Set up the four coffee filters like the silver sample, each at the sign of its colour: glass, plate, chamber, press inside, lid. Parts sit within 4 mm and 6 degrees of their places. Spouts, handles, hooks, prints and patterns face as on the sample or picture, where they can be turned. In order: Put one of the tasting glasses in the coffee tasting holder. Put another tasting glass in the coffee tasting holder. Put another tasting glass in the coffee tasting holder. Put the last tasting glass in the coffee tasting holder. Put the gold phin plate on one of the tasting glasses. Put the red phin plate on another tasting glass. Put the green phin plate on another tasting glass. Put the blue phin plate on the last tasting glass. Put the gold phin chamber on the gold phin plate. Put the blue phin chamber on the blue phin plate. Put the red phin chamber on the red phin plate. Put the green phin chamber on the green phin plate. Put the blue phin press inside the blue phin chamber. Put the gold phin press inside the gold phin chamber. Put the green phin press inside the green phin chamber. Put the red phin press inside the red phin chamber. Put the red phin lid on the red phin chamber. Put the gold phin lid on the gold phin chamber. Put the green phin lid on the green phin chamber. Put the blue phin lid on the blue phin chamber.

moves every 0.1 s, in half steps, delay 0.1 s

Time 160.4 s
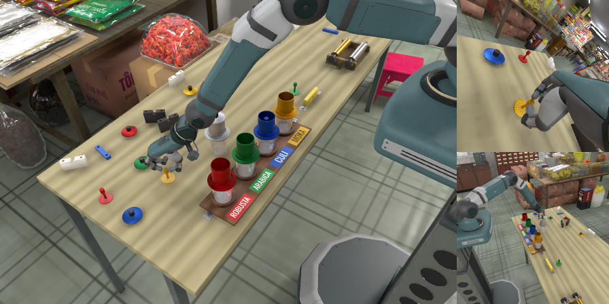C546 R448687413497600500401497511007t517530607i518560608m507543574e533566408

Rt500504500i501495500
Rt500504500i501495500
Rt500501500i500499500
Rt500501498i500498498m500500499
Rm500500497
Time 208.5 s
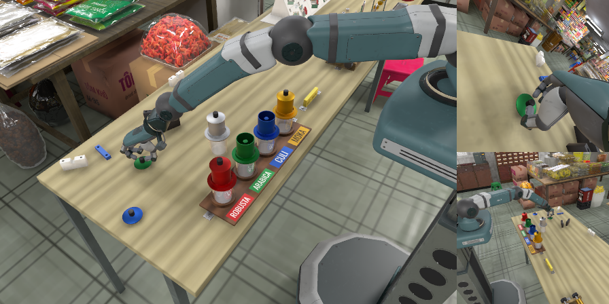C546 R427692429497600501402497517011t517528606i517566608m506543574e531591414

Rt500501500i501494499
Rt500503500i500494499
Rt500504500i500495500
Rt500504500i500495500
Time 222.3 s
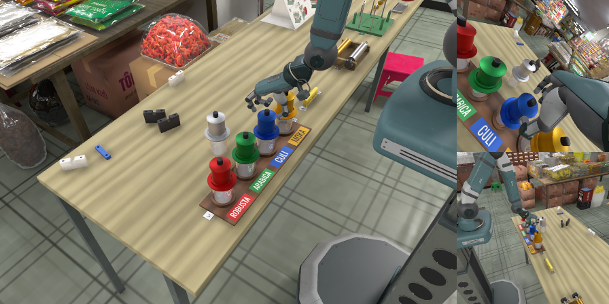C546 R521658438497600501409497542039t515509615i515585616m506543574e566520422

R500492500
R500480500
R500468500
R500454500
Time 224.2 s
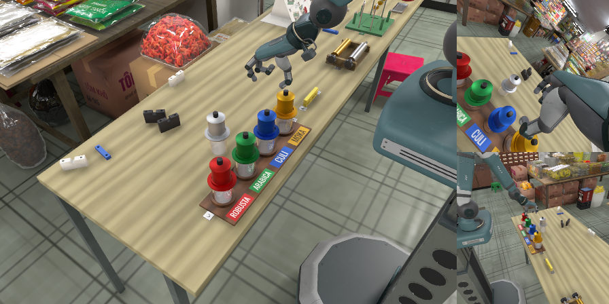C546 R521632438497600501409497542040t515509615i515585616m506543574e591505410

done
